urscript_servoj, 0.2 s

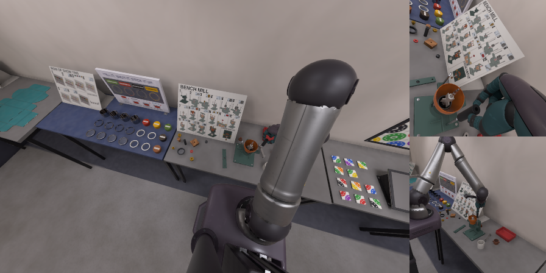R joints -5 37 -39 116 -100 -64 43, 454 -60 1071, 3 6 -100, 62 78 7, 4, tips 15 34 124, 16 62 126, 7 44 68, -10 41 59, -21 41 54. Torso joints 845. Base. Camera 8 171 1716, 50 14 -85, 26 -97 0
servoj([-0.0803, 0.6419, -0.6788, 2.0321, -1.7500, -1.1168, 0.7448])
rq_move(244)
set_thumb([0.015, 0.034, 0.124])
set_index([0.016, 0.062, 0.126])
set_middle([0.007, 0.044, 0.068])
set_ring([-0.010, 0.041, 0.059])
set_little([-0.021, 0.041, 0.054])
set_torso([0.845])
set_base([0.000, 0.000, 0.0000])

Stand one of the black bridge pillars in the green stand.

servoj([-0.0743, 0.6567, -0.6708, 2.0320, -1.7363, -1.1144, 0.7304])
rq_move(255)
set_thumb([0.017, 0.040, 0.123])
set_index([0.016, 0.056, 0.124])
set_middle([0.006, 0.044, 0.067])
